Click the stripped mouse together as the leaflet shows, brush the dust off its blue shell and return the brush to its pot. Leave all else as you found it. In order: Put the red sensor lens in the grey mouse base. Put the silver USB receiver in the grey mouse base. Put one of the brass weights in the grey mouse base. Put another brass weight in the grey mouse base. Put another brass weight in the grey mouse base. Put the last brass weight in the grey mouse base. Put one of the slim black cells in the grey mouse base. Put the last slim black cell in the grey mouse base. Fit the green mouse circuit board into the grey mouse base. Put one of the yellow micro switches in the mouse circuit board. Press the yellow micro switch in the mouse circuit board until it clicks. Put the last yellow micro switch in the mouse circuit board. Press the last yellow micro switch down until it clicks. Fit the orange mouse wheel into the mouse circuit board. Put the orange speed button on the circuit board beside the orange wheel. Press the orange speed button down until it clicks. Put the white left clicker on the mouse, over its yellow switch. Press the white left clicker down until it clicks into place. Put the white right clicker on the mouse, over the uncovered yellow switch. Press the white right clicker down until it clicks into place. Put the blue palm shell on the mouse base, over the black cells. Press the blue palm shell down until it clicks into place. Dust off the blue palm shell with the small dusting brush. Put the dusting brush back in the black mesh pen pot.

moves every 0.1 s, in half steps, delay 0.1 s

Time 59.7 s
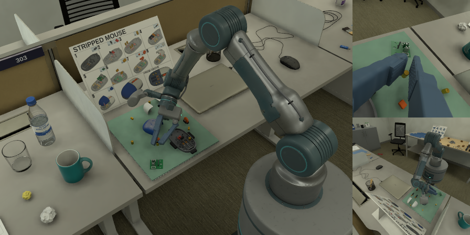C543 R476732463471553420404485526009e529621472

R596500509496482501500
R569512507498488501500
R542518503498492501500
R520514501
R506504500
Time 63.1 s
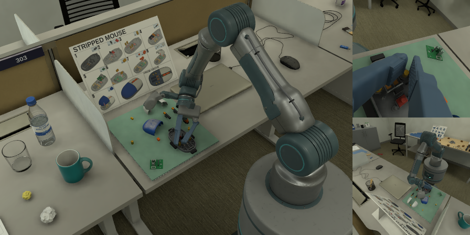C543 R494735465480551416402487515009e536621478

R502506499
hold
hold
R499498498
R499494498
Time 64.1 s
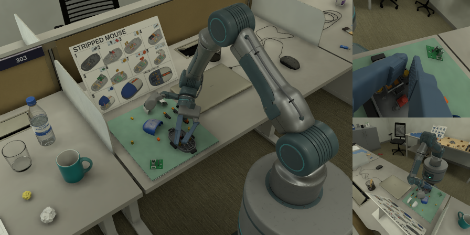C543 R494736465480551416402486515009e536622478

hold
hold
hold
R499496498
R499492498
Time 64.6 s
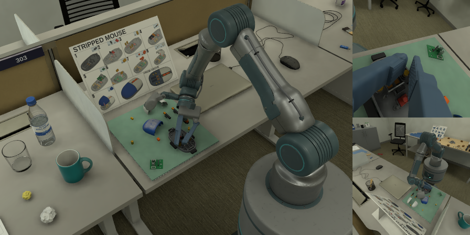C543 R494736465480551416402486515009e536622478

R499492498501502502500
R499496498
R500502500501500502500
R500506500
R502504499
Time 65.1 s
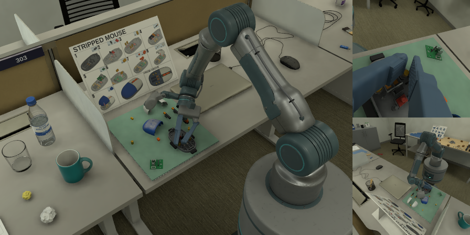C543 R494736465479551417402485516009e536621478

hold
hold
R501498497
R501494497
hold
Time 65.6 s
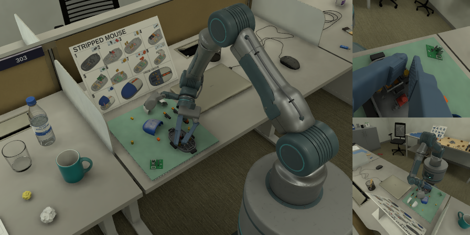C543 R494736465479551416402485516009e536622478

R503494497500502500500
hold
R502498499
R502504499
R502506499
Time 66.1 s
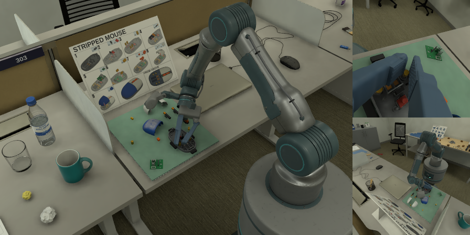C543 R494735465478551417402485516009e536621478

hold
hold
R501496497
R501492497
R500494500
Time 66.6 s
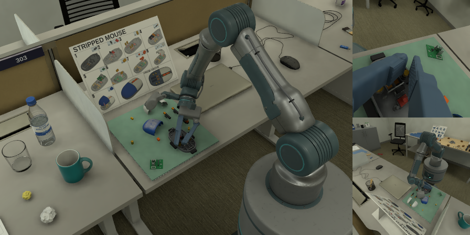C543 R494736465478551417402485516009e536621478

R501498502501498502500
R500502500
R502504499
hold
R502502499
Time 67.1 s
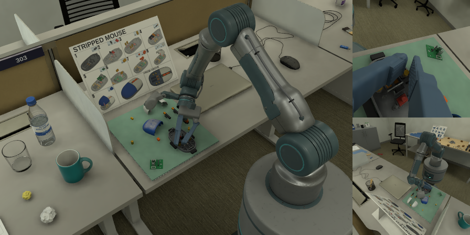C543 R494736465479551417402485516009e536622478

hold
hold
R499496498
R499494498
R499494498
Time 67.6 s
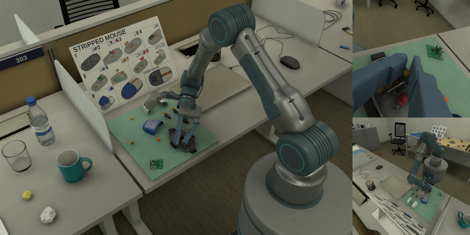C543 R494736465479551417402485516009e536622478

R501496497
R501502497
R501506497
hold
hold
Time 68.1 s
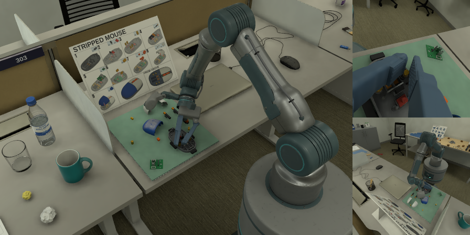C543 R494736465479551417402485516009e536622478

R500498500
R500494500503502501500
R501494497503500503500
R505496496503498503500
hold
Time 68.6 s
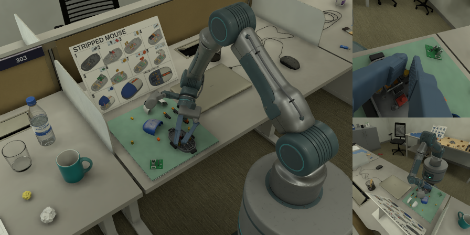C543 R494736465478552417403484516009e537621478

hold
R500502500
R500506500
hold
R501502497
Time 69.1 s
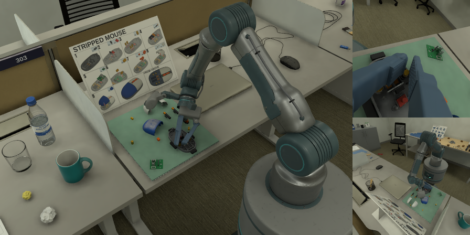C543 R494736465478552417403483515009e536621478

hold
hold
R501496497
R501494497
R499494498501502502500
R498496501501504504500
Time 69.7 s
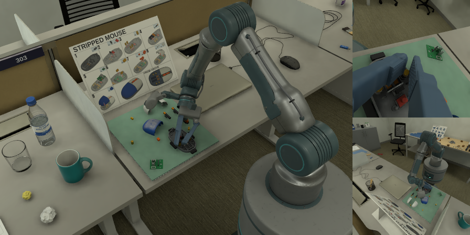C543 R494736465478552418403483515009e536621477

hold
hold
R502502499
R502506499
hold
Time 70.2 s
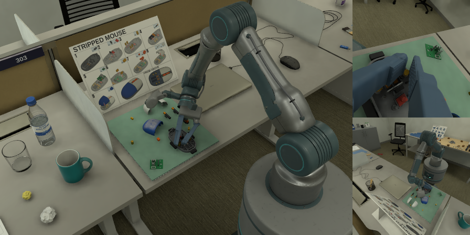C543 R494736465476552418403481516009e537620478

hold
hold
R501498497
R501494497
R501490497
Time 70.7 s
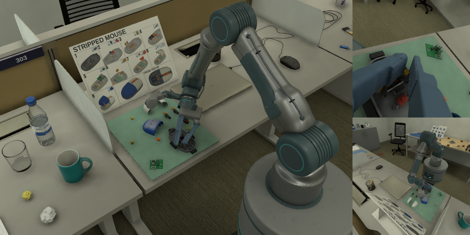C543 R494736465476552418403481517009e537621478

R502488499
hold
hold
hold
R502494499504488499500
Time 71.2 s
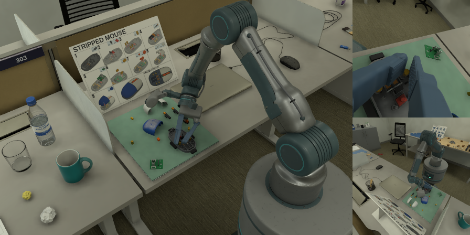C543 R494735465476552418403481517009e537619477

R504492499506476498500
R505492496509464496500
R509494496510456494500
R510498498514452492500
R510504498514454492500
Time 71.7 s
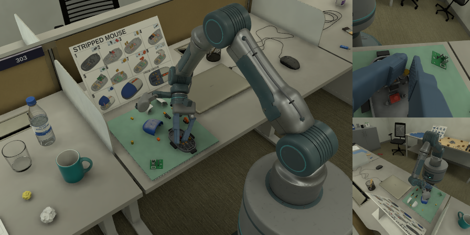C543 R495734465501558419402485487009e532620474

R508508499510464494500
R506510500509476494500
R504506500506488498500
hold
hold
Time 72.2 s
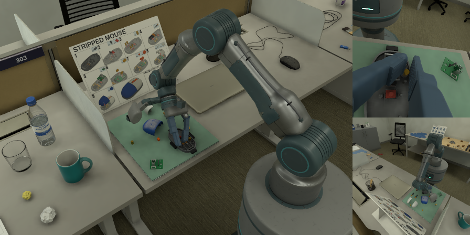C543 R496736465523564427407491463009e525621469

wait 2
R502500499
R502502499
R502504499
R502504499
R502504499
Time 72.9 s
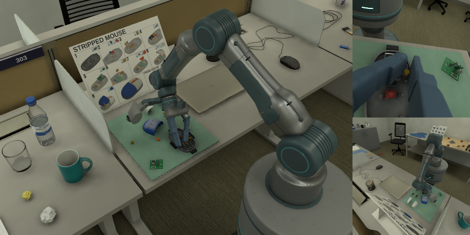C543 R496737465523564427407491464009e525622469

hold
hold
R502496499
R502492499
hold
R504496499500498500500
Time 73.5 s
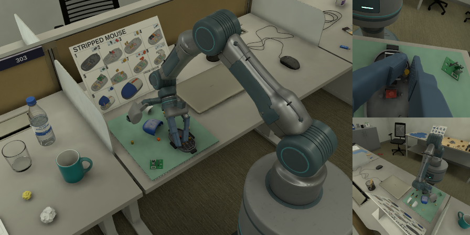C543 R496737465523564427407491464009e525622469

R502502499
R502506499
hold
hold
R502498499
R502494499
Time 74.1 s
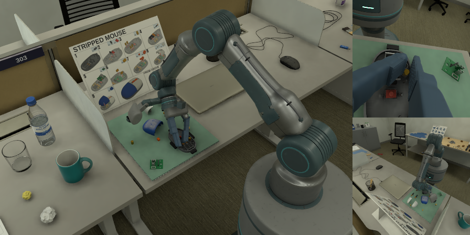C543 R496737465523564427408491463009e524622469

hold
R504494499
hold
R502498499
R502502499
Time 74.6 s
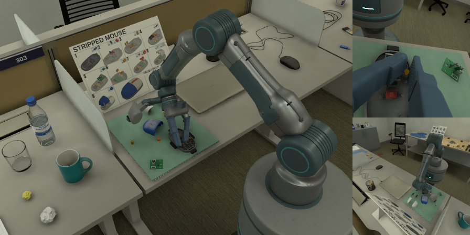C543 R496736465523564427408491463009e525622469

R502506499
hold
hold
R503498501488500507500
R503496501478500511500
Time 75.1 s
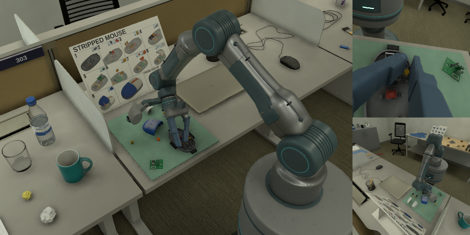C543 R496737465523563426408490463009e525622469

R503496501481500507500
R502498499
hold
hold
R502498499500500500505
hold
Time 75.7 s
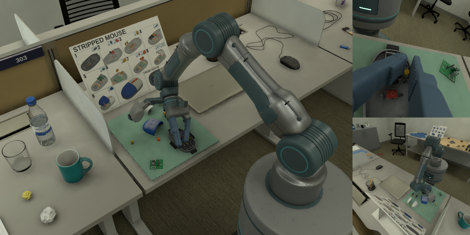C543 R497737465520556420408482464009e525626473

hold
hold
hold
R499496498
R499492498
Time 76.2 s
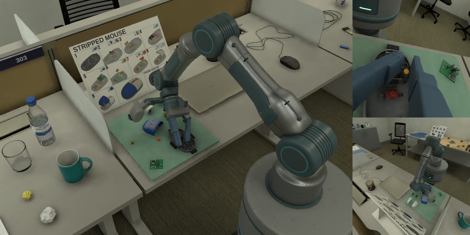C543 R497737465520556420408482464014e525626473

R499488498
R502486499
hold
hold
hold
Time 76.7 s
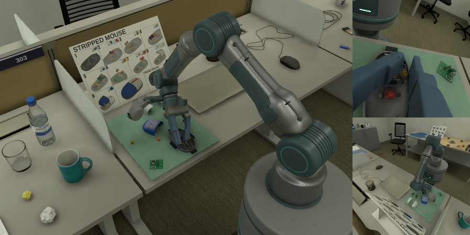C543 R496735465520556420408482464014e525625472

R493482498501504502512
R478468500503510501500
R451466502503522501500
R422478505502536499500
R400488509500546500500
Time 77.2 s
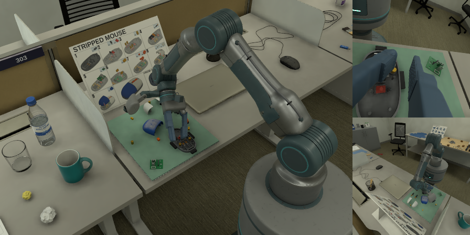C543 R486730466508558419404483478026e526623471

R390496509499552498500
R383504510497556499500
R384510507495556498500
R395514507493550498500
R410514508493544498500
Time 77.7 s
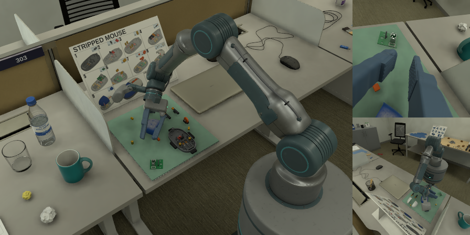C543 R460731469475556421403486520026e524626472

R432512508494534500500
R455508505494524502500
R477504503498512501500
R494498500500506500500
hold
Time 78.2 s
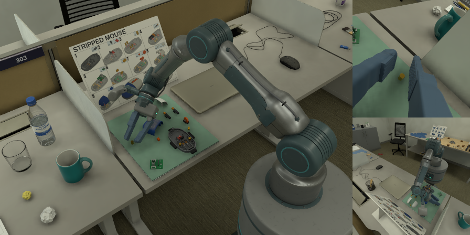C543 R446733470459552425410488541026e520631472

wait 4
R504498499
hold
hold
hold
R502508499
R502520499
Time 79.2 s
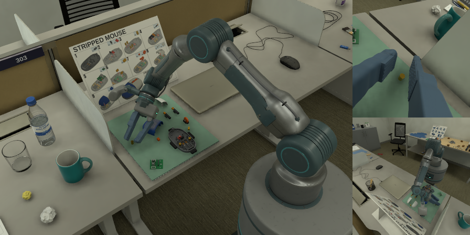C543 R447733470458552426410488542026e521630472

R502522499
R502514499
R506504498
R507498497
hold
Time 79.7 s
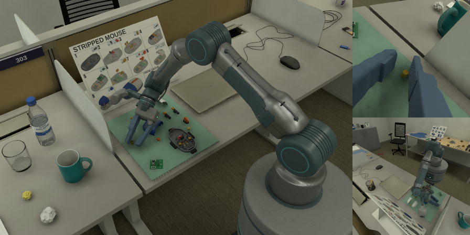C543 R447738470458552426410488542026e520633473

hold
R502498499500498500482
hold
hold
hold
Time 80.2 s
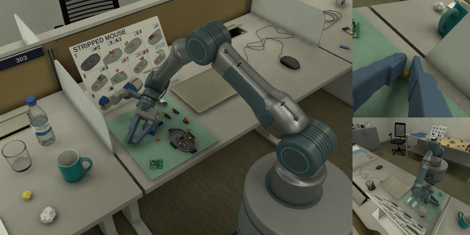C543 R447738470459552425410488541009e520633473

hold
hold
R502492499
R504488500
R522484500
R540482499503496501500
